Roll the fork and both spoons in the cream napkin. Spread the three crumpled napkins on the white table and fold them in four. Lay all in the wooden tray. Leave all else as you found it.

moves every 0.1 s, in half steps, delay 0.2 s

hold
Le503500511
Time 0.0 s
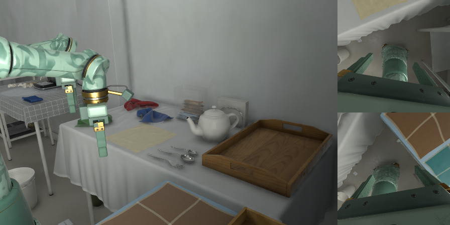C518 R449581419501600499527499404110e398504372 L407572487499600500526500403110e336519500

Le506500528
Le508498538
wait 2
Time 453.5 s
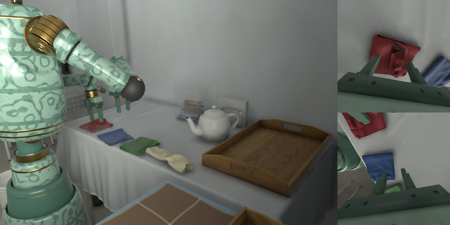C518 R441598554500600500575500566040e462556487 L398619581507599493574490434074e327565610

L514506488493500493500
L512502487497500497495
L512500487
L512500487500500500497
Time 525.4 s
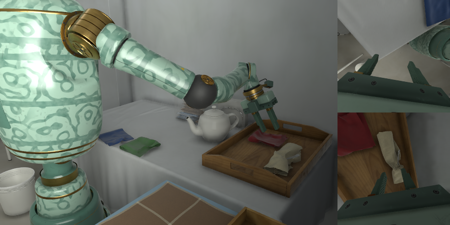C518 R584595471540590480563458435040e516546426 L374583576500600500502500400081e307501570

R500498500 L500498500
Re503508497 Le499500499
Re506516494 L499498499e498502496
R500498500e508524491 Le498502496
Re510524493 Le500502494
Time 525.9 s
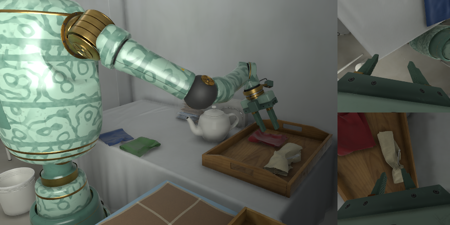C518 R584595471540590480564458435040e516547426 L374583576500600500503500400081e307501570

Re508526494 Le500504494
R500500500e507522496 L500500500e500504494
R499502499e506516497 Le500504497
hold
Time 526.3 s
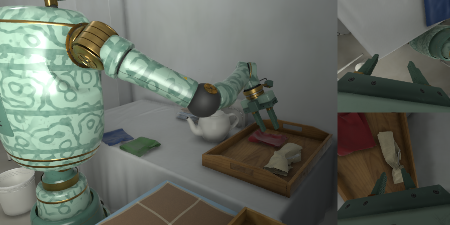C518 R584594471540590481564458435040e518552425 L374583576500600500503500400081e306502569

hold
hold
hold
hold
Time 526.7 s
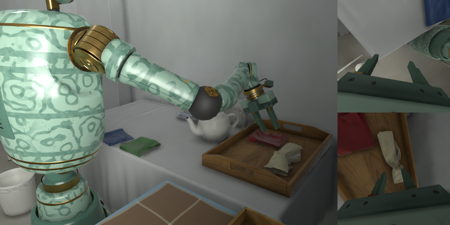C518 R584594471540590481564458435040e519554424 L374583576500600500502500400081e306502568

R504502498503502500500
R508502497507502501500
R515506495513504501500
R521510495516504501500
R528512494520506502500
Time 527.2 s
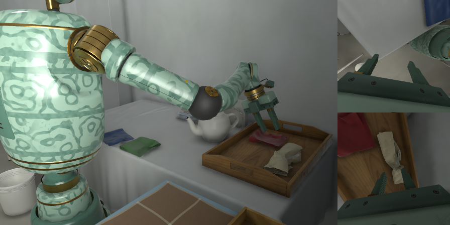C518 R585595471539590482563459434040e519554424 L374583576500600500502500400081e306503568

R532512492523506502500
R535514492526506502500
R538516492527508504500
R539516491528508505500
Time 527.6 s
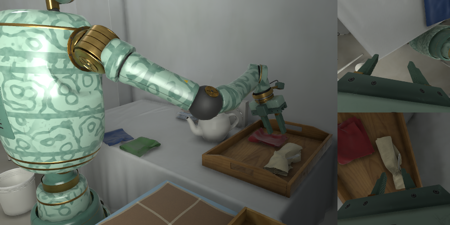C518 R591597470537593493561470426040e519553423 L374583576500600500502500400081e306503568

R538516492528508505500
R535514492527508504500
R534512494524506504500
R531512494523506505500
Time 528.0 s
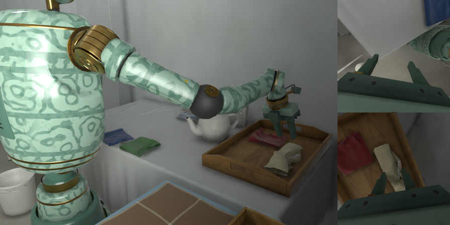C518 R599601468533594510557488419040e520552423 L374583576500600500502500400081e306502568

R527510495518506504500
R517506497514504503500
R510502498
R504502498503500500500
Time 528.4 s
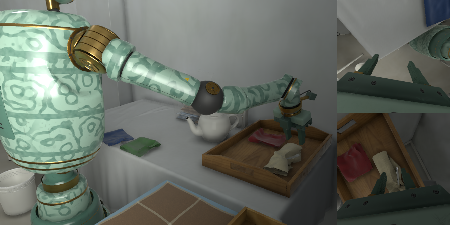C518 R606604466531592524553504416040e521550427 L374583576500600500502500400081e306502568

hold
hold
hold
R501496499
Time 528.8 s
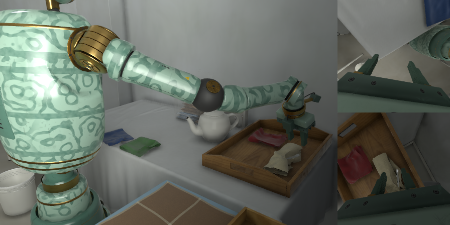C518 R607605466530591527553508416040e522550429 L374583576500600500502500400081e306503568

Re501506496 L500506500e504496501
Re503516489 L500514500e509494503
Re503522486 L500520500e511494503
R500496500e504524487 L500524500e523476505
Re505528486 L500532503499500501500e530478509
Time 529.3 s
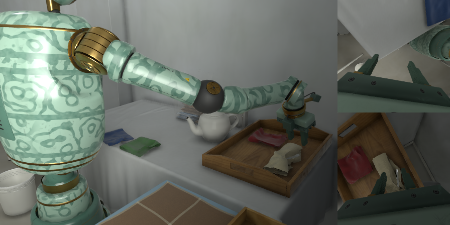C518 R607604466531591527553507416040e522551428 L374585576500600500503500400081e307502569

Re508532483 L503540503497500503500e526506514
Re510534484 L503544503496500502500e516530512
Re508532486 L503548503496500502500e512538511
Re510532487 L500550503497500503500e513542515
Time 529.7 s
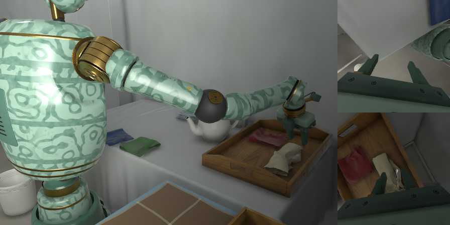C518 R607604466531591527553507415040e523557424 L374592577499600499503499400081e312501571

Re511530488 L501550501496500504500e513544515
Re511530488 L501548501496500504500e513544515
R500500500e511530491 L501546501497500503500e514540514
Re510528493 L501544501497500503500e513536512
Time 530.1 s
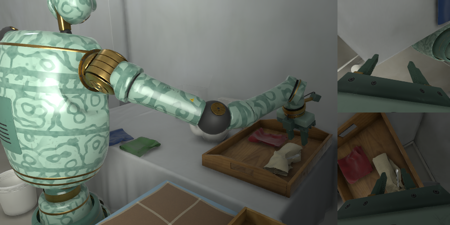C518 R607604466531591527553507416040e525564421 L375603577497600496503496400081e315509574

R501500499e510522493 L501538501497500503500e512532511
Re507518496 L501530501497500503500e510526510
R500500500e506514497 L500522500e507520507
Re504508498 L500516500e504514504
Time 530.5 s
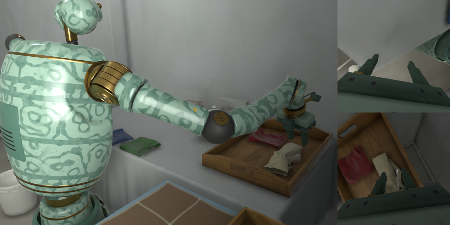C518 R607604466531591527553507416040e527570419 L375612578494600494503494400081e318518577

L500508500
hold
hold
hold
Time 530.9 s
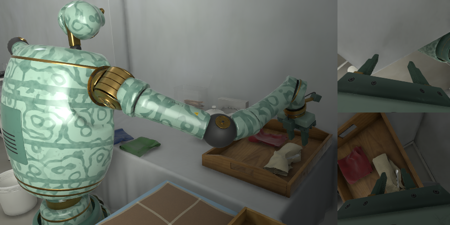C518 R607604466531591527553507416040e528572419 L376616578493600493503493400081e319520578

hold
R500504500499502501496 L502494504
R501506499497504506493 L506486511
R501512499495506509500 L513476521501500499500
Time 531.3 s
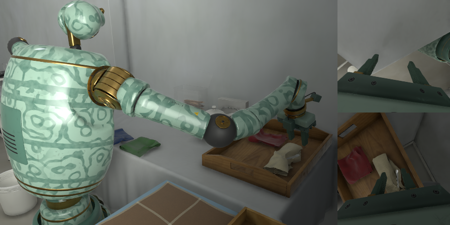C518 R607604466531591527553507415040e528572419 L376616578493600493503493400081e319520578

R503516500492506509497 L516470527503500497500
R504522498489508512500 L521462534504500496500
R506522497488510513496 L525458538504500496500
R506524500488510513500 L525456538504502496500
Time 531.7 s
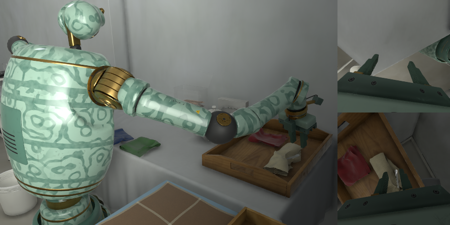C518 R608608466526594521549506413030e529571423 L378610583495600494503495400081e319519577

R506522500488510513497 L523456539504500496500
R504520498489510512500 L521458536504500496500
R503516500489508509497 L520464531504500496500
R501512499492506506500 L515474522
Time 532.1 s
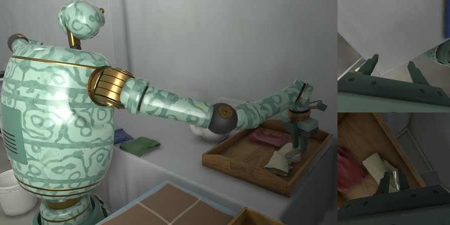C518 R609613466517598512542504409023e532569434 L384601591498600497502497400081e320517577

R501508499493504504500 L507484515503500497500
L504492507
hold
hold
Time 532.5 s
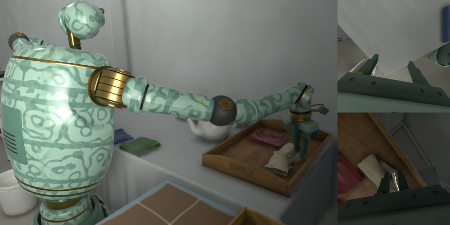C518 R610615466512599505538500407020e534565441 L387596596500600499502499400081e321515577

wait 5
R499502499
R497506500
R497510500
R497512500
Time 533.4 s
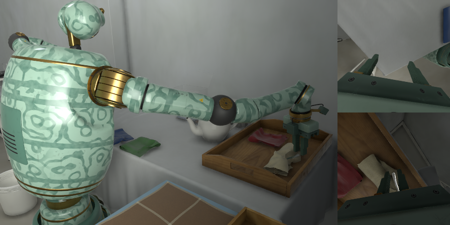C518 R610616466513599505538500407020e534565442 L387596596500600500502500400081e321515577

R497514500
R497514500
R499512499
R499508499
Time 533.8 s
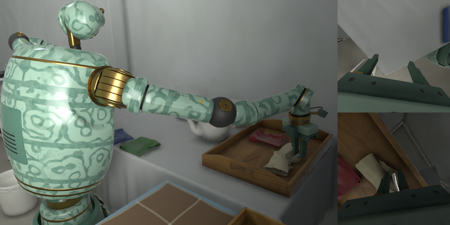C518 R609618466513599505538500407020e533567441 L387596596500600500502500400081e321516577

hold
hold
hold
R499498499500500500497
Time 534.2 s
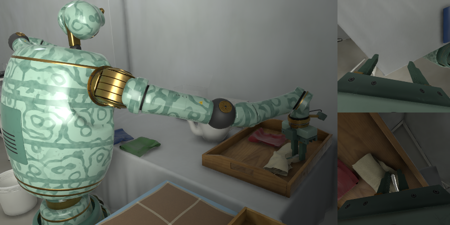C518 R609620466513599505538500407020e533568441 L387596596500600500502500400081e321516577

hold
R500500500500500500497
R500500500
R500498500500500500497
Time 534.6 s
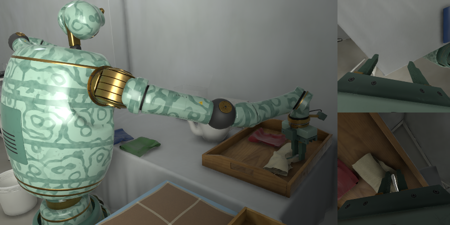C518 R609620466513599505538500407017e533568441 L387596596500600500502500400081e321516577

R499498499
R499498499500500500497
hold
hold
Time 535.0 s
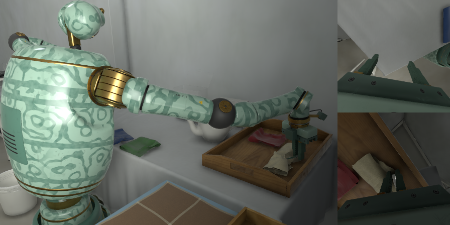C518 R609620466513599505538500407011e533568441 L387596596500600500502500400081e321515577

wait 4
R497498500500498500500
R493498499500496500500
R491496497501494501500
R491496497500494503500
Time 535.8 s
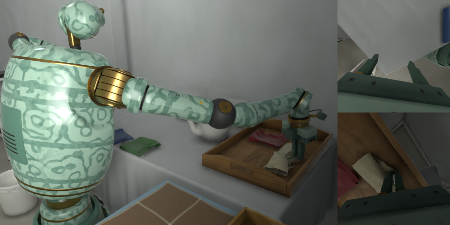C518 R609620466513599505538500408009e533568441 L387596596500600500502500400081e321516577

R490496499499492501500
R487496499499492501500
R487494496500492503500
R489494497500490503500
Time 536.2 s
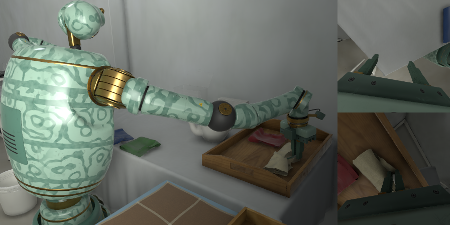C518 R607620466511599505543500410009e532569439 L387596596500600500502500400081e321515577

R489496497499490501500
R489496497499492501500
R491496497500494503500
R494496497
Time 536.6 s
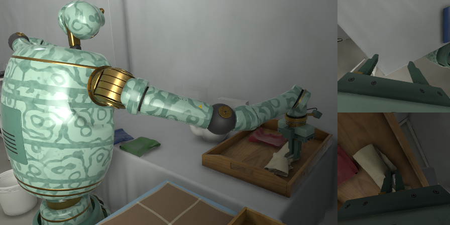C518 R605619465510599506549500413008e532570436 L387596596500600500502500400081e321516577

R496498499500498500500
hold
hold
hold
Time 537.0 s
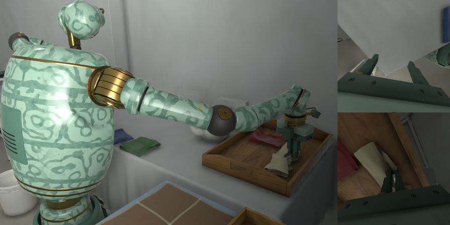C518 R603618465509599506551500414008e532571435 L387596596500600500502500400081e321516577

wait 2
R499498499
R497498497500498500500
R496498496
R493498496501496499500
R491496495503496497500
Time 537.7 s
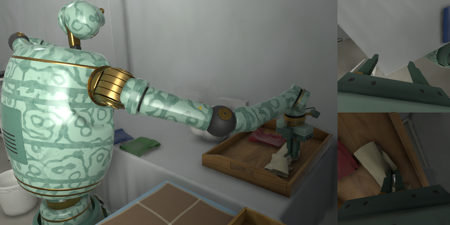C518 R603618465509599506552500415008e531571434 L387596596500600500502500400081e321516577

R490496493503496497500
R490496493503496497500
R490498493501494499500
R489498492501494499500
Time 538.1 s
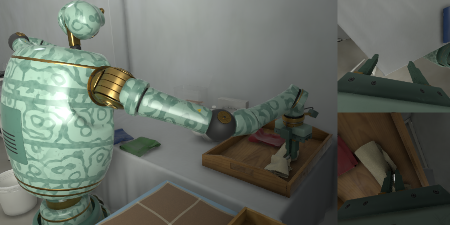C518 R601618464510599507554500416008e530573430 L387596596500600500502500400081e321516577

R489498492503496497500
R490498493503496497500
R490496493501496499500
R491496495501496499500
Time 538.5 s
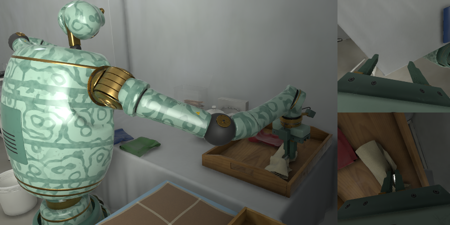C518 R599617462512599509557500418008e529574425 L387596596500600500502500400081e321516577

R493498496501496499500
R494500494
R497498497501498499500
R499498499
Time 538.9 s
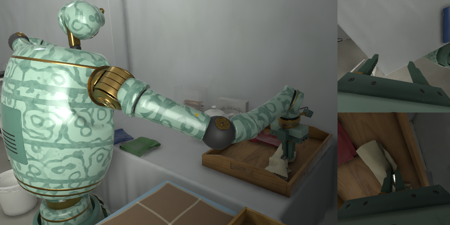C518 R598617461513599510560500420008e528574421 L387596596500600500502500400081e321516577

hold
hold
hold
hold
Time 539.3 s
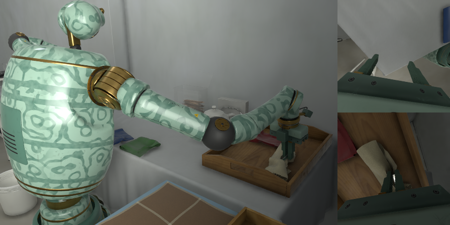C518 R597617461514598511560500420008e527574420 L387596596500600500502500400081e321516577

R501498501
R507498504499502501500
R509500505499504501500
R513498507500504500500
R514498508500504500497
